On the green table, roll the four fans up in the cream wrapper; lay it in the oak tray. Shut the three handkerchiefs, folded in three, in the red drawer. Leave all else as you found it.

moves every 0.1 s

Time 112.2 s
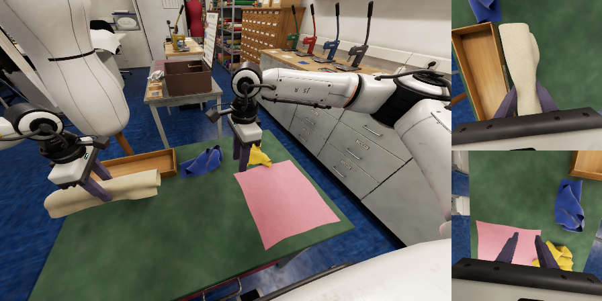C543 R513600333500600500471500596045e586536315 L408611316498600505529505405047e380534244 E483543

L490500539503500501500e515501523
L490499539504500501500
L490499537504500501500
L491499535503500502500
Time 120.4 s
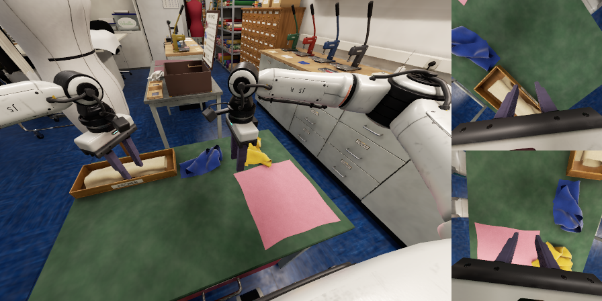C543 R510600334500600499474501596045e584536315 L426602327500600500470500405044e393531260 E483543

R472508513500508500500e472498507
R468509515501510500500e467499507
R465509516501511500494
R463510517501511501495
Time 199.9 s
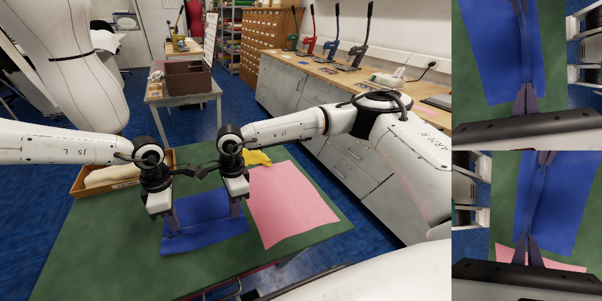C543 R509627302508597477471524593000e577544317 L464627292507597477529476407000e408521269 E483543

R503510483496500499500 L506509489496500499500
R503511485497500500500e498503500 L505511491497500499500
R502511489497500499500e500505500 L504511492498500499500
R501509492e499506500 L503509494498500499500
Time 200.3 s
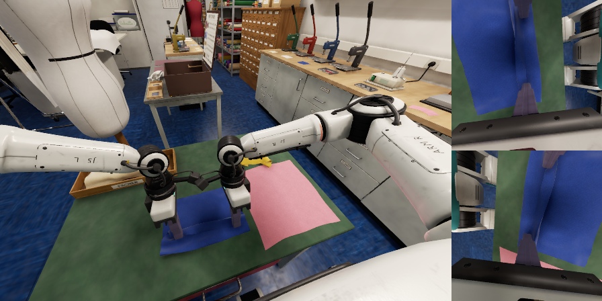C543 R511632296509596472471529591000e577547317 L466632288509596473528471409000e409525270 E483543

R501505495499500500500e500502500 L502505497
L501502499
hold
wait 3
R500501500
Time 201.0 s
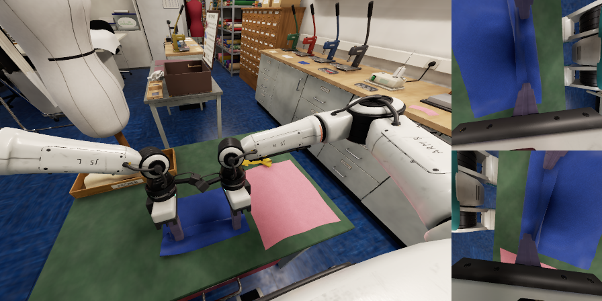C543 R511632295509596472471529591000e577547317 L467632287509596472528470409000e409526271 E483543

L500501500
R500501500
R500501499 L500501499
hold
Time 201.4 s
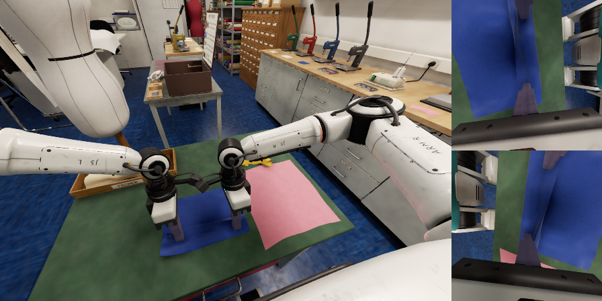C543 R511632295509596472471529591000e577547317 L467632287509596472528470409000e409526271 E483543

L500501500
R500502500
hold
R500501501 L499501501
R499501504 L499501502
R498502508 L498501505
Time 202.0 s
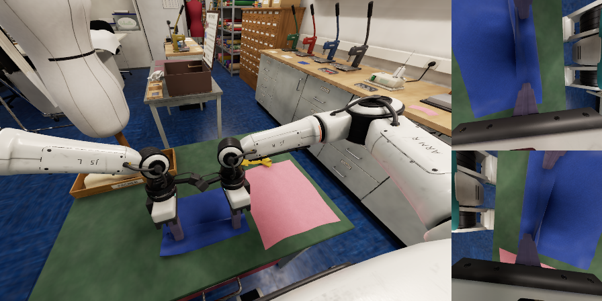C543 R511632296509596472471529591000e577547317 L467632288509596472528470409000e409526271 E483543

R498502511 L497502507
R497503514 L496502509
R497504515 L495503511
R497505516 L495503511
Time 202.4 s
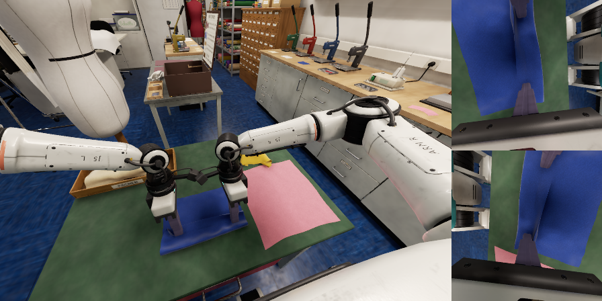C543 R509633300509595471471530591000e575547318 L465633291509595471528470409000e409528271 E483543

R497505518 L495504511
R497506518 L495504510
R497506516 L495504510
R498506514 L496504509
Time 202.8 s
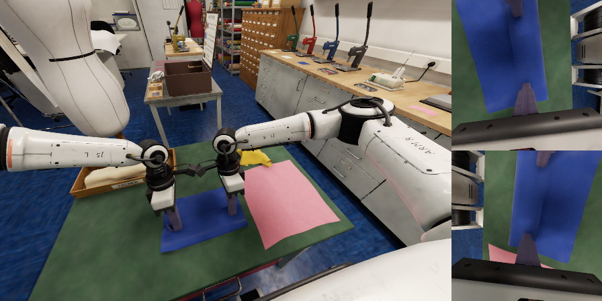C543 R508633307509595471471530591000e573548318 L464633295509595471528470409000e409529272 E483543

R499506511 L496504508
R500506508
hold
hold
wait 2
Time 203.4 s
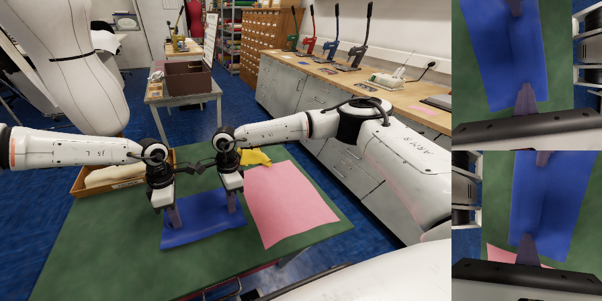C543 R507633309509595471471530591000e573548318 L463632296509595471528470409000e409529272 E483543

R500503507502501500500 L497502504502500501500
R499500510504501500500 L496499506503500502500
R499497510505501501500 L495496507503500502500
R499494509505500502510 L496493507504500502510
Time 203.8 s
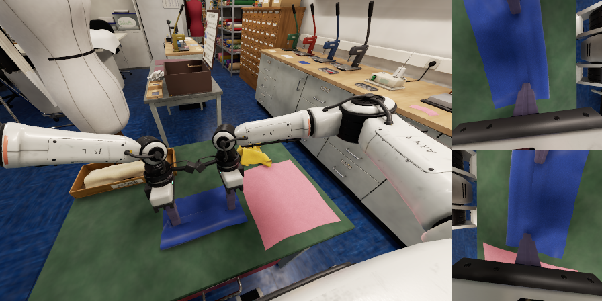C543 R507631311508597476472525592000e573546318 L462631298507597475529474408000e409527271 E483543

R499493511506500502508 L495493508506500502508
R498494514506500502520 L494494511507500502520
R497495516507500502500 L493495513507500502500
R497495517508500502525 L492495514508500502525
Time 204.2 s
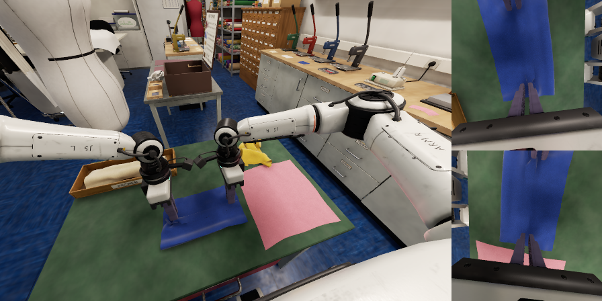C543 R506629318505599486471515594018e575544318 L459629303504599486529485406020e409523270 E483543

R497495517509500502500 L492495514508500502500
R497496517508500502515 L492495514508500502513
R498497514506500502500 L493497512506500502500
R498497510505500502500 L495498509505500502500
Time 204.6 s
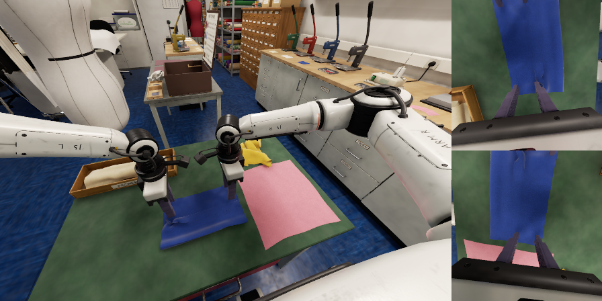C543 R505627324502600496471504596043e576542317 L456627309501600496530496405044e408519268 E483543

R499498506
L500500501
hold
hold
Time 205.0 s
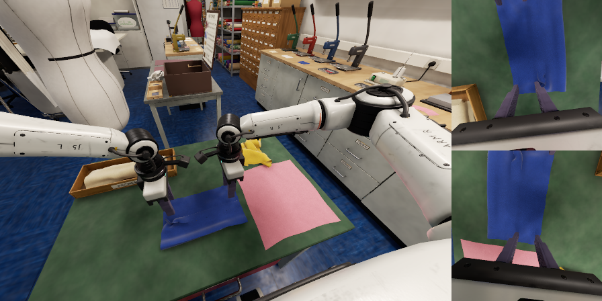C543 R505627325501600498471502596043e577542317 L455627310500600498530498405044e408519268 E483543

R499505501 L499504501
R499509502501500500503 L498508502501500500500
R499511504 L498511503
R499512504501500501500 L498512503501501500500
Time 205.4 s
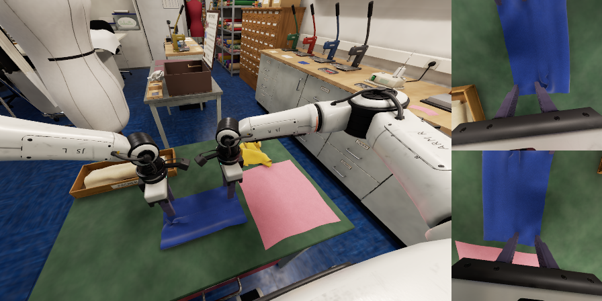C543 R504630327501600499471501596043e576543318 L455630311500600499529499404044e408520269 E483543

R499511504501500501500 L498511503
R499508503 L498509503501500500500
R499504501
R500502500501500500497
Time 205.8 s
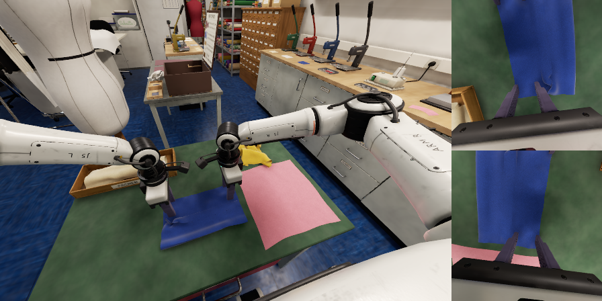C543 R504633327500600500471500596046e575545318 L454633311500600500529500404044e408523269 E483543

R500501500501500500496 L500500500
R500501500500500500508
hold
hold
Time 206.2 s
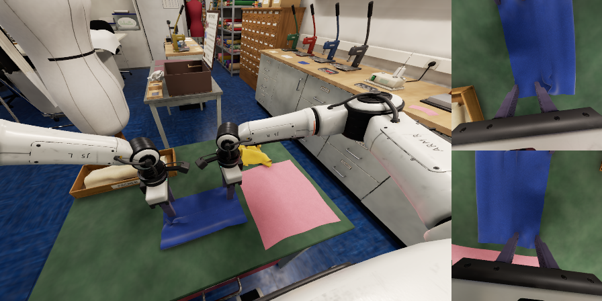C543 R504633328500600500471500596044e575545318 L454633311500600500529500404044e408523269 E483543

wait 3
L500501500
L500502500
R500502500 L500503500
hold
L500503500500500500503
R500503500
R500503500500500500490 L500503500500500500490
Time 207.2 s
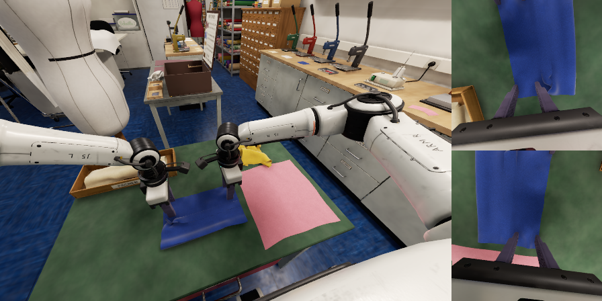C543 R504633328500600500471500596044e575545318 L454633312500600500529500404046e408523270 E483543

R500502500500500500490 L500503500500500500490
R500502500500500500490 L500503500500500500490
L500503500500500500490
R500502500500500500490 L500502500500500500490
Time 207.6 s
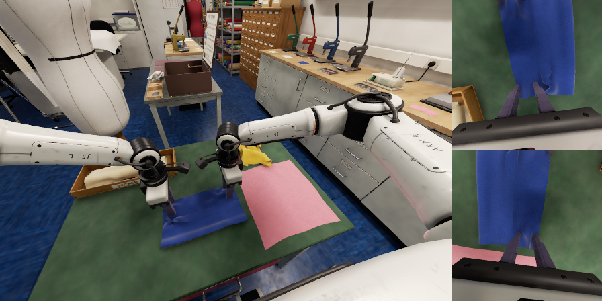C543 R504633328500600500471500596035e575545318 L454633312500600500529500404037e409523270 E483543

R500503501500500500490 L500502500500500500490
R500502501500500500496 L500503500500500500490
L500503500500500500490
L499502500500500500492
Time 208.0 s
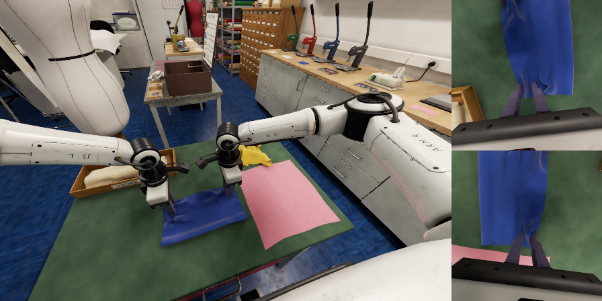C543 R504633328500600500471500596022e575545318 L454633312500600500530501404021e409522270 E483543

R500503500
L500503500
L500503500500500500503
R500502500500500500490 L500503500499500500490
R500502500500500500490 L500503500499500500490
R500503500500500500490 L500502500500500500490
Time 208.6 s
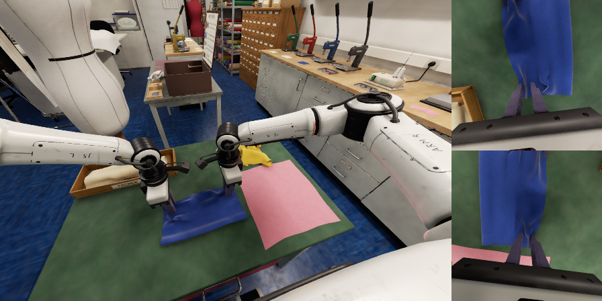C543 R504633328500600501471500596013e575545318 L454633312500600500530500404023e409523270 E483543

R500503500500500500493 L499503500500500500490
R500502500500500500493 L500503499500500500495
R500502500500500500493 L500502499500501500494
R500502500500500500495 L500502499500501500494
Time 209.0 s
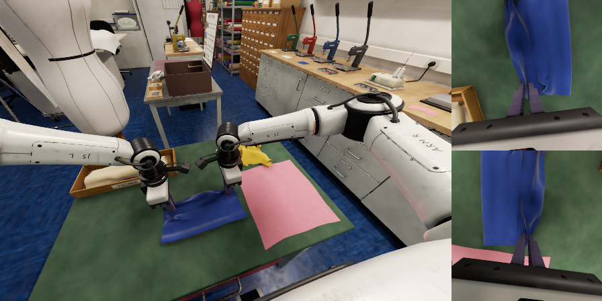C543 R504633327500600501471500596008e575545318 L454633312500600501529501404012e409522270 E483543

R500503501
L499503500
R501502501
hold
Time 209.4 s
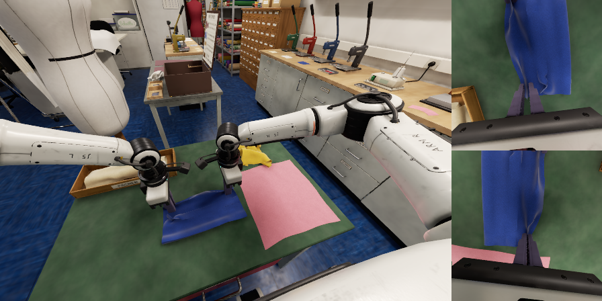C543 R504633328500600501471500596002e575545318 L454633312500600501529501404013e409523270 E483543

L500502500
L500502499
R500503501
L500503499
hold
R501502501
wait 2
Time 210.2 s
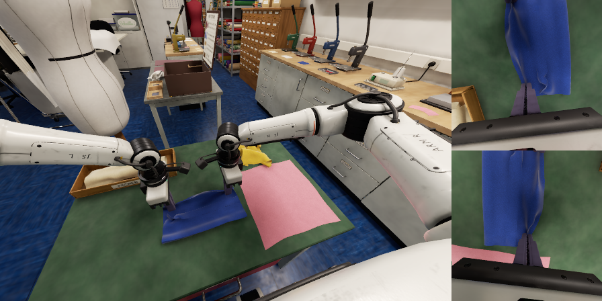C543 R504633328500600500471500596002e575545318 L454633312499600501529501404003e409522270 E483543

hold
R500503501
hold
L500504499499500499495
R501502501
L500503499
hold
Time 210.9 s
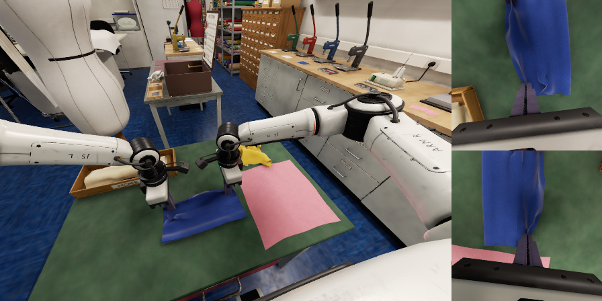C543 R504633328500600500471500596002e575545318 L454633312500600500529500404002e408523270 E483543

R500503501
hold
hold
R501502501
hold
hold
hold
R500503501 L500502499
hold
L500503500
R501502501
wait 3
R500503501
hold
L500502500
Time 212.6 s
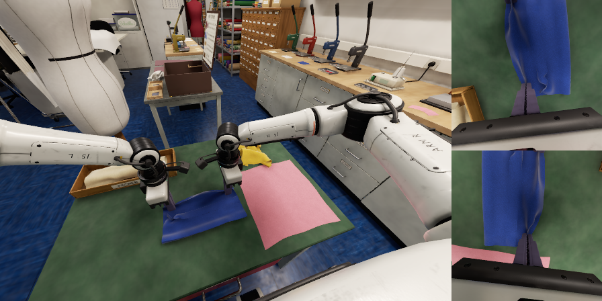C543 R504633328500600500471500596002e575545318 L454633312500600500529500404002e408523270 E483543

hold
L500503500
R501502501
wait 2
R500503501
L500502499
hold
L500503500
R501502501
hold
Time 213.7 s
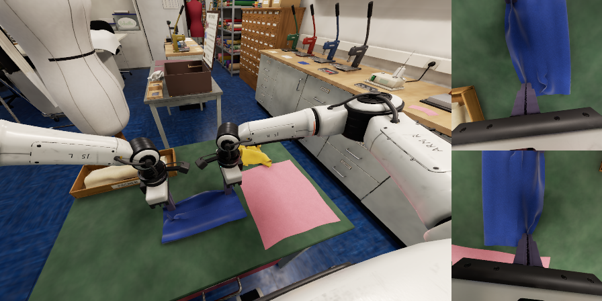C543 R504633328500600500471500596002e575545318 L454633312500600500529500404002e408523270 E483543

hold
R500503501
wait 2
R501495499499500500500 L500495498
R501486497 L500487497
R500478496 L501478496499499500500
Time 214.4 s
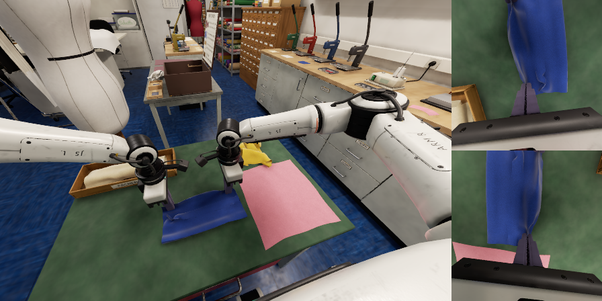C543 R504629326500600499471500596002e576544317 L454629311500600500529500404002e408521268 E483543

R500474495499500500500 L501474494
R500472494 L500473495499500500500
R501471494499500499500 L500472495498500500500
R500469493498500499500 L500469493
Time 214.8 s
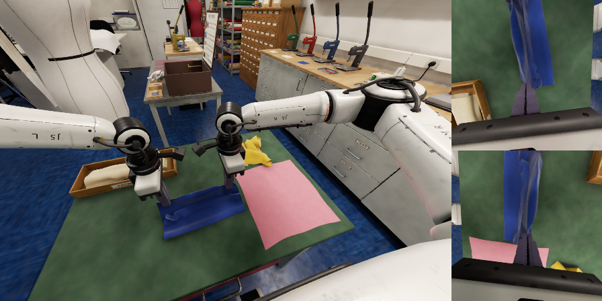C543 R504617324500600498471502596002e578538317 L454617308500600498530498405002e406514265 E483543

R499467492497500499500 L500466492498500500500
R498464491497500499500 L498464490497500499500
R496461489497500500500 L496461489497500499500
R495459487497500500500e495479498 L495459488497500499500
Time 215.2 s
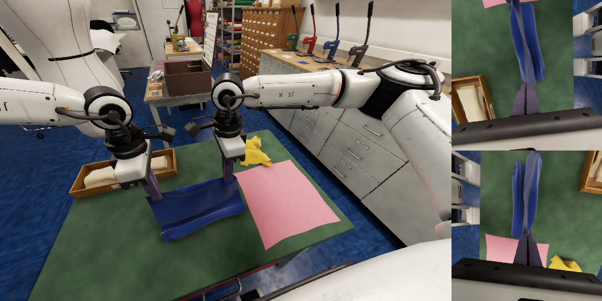C543 R503600319500600494471506595002e578532316 L453600304502600495530495405002e402507258 E483543

R494458486497500499500e493478498 L495459487496500499500
R493460486496500499500e491481498 L494460486496500499500
R493463485496500500500e490484498 L492463485496500500500
R492467484496500500500e490486498 L492467484496500500500
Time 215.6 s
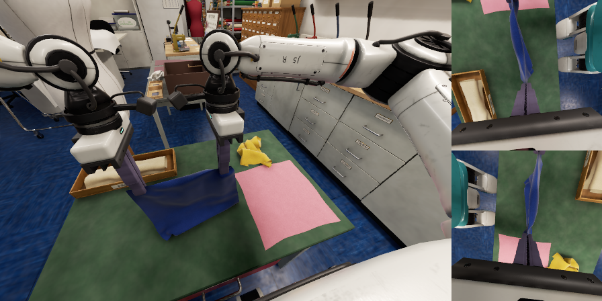C543 R500583313501599489471511595002e574523315 L450583297503599490530489405002e399501250 E483543

R492471483496500500500e489487498 L492472483496500499500
R491478482496500500500e489491499 L490479482496500499500
R489484481496500500500e489492499 L489485481496500499500
R486488479495501500500 L487488478495500500500
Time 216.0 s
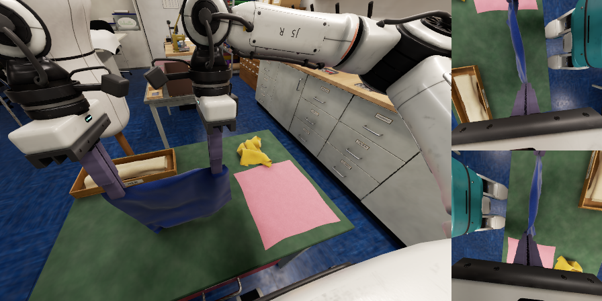C543 R495573305501599483471517594002e570518315 L446574289505599484530484406002e395498243 E483543

R483490475495500501500 L483489475495501500500
R480491472495500502500 L480490473495501500500
R478491470494501502500 L477491470494500501500
R476491470494501502500 L476492469494500502500
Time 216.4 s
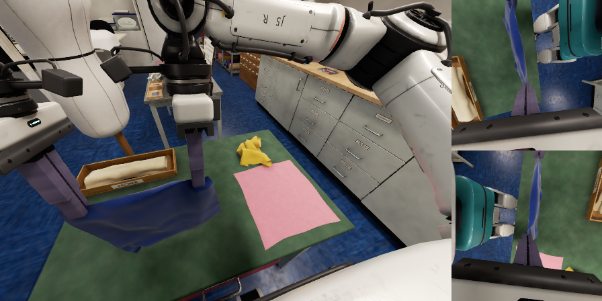C543 R487569292499597475471524593002e562517315 L437569276504597477529477407002e389499233 E483543

R474492469494501502500 L475493469494501501500
R474494469495501502500 L475494469494501501500e487505475
R475496470495501502500 L475495470494501501500
R477497472495501502500 L477496472495501502500
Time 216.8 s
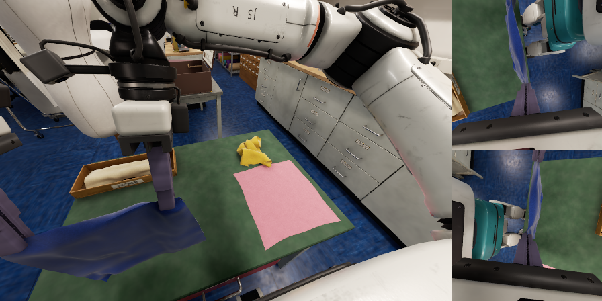C543 R477567280497595469472529591002e552516314 L427567264503595470528471409002e382502222 E483543

R479498474495501502500 L479498474496500501500
R481499476496501502500 L481500476496500501500
R481500477496501502500 L481500477496501500500
R481500477496501502500e484499496 L482500478496501500500
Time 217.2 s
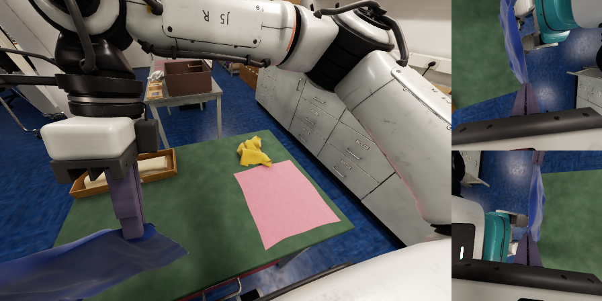C543 R467566268494592462472535589002e544516312 L417566252502593465528465410002e377508212 E483543

R481500478496501501500e483498495 L482501478497500500500
R482501479497501501500 L482501478497500500500
R483502480497501501500 L483501479497501500500
R485501482497500501500 L485501482497501500500e499505482
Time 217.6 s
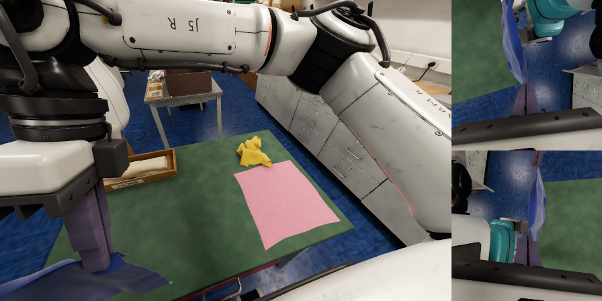C543 R459567258492590458473539588002e536516310 L410567242503592461527462412002e374515203 E483543

R486500483498500501500 L486501484497500500500e503496481
R489500486498501501500 L489500487e503495483
R492500490 L492500490499500501500e503495489
R496501495499500501500 L496501495e502496495
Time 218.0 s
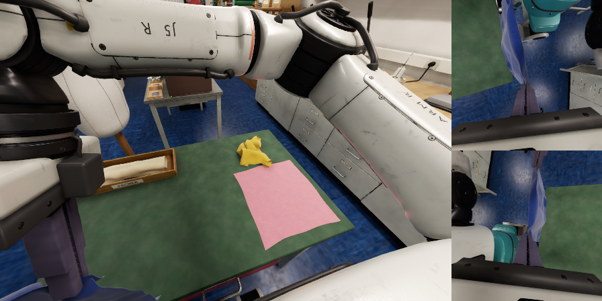C543 R455567253491589456473541587002e531516308 L405567237503591459528460413002e375514196 E483543

hold
hold
hold
hold
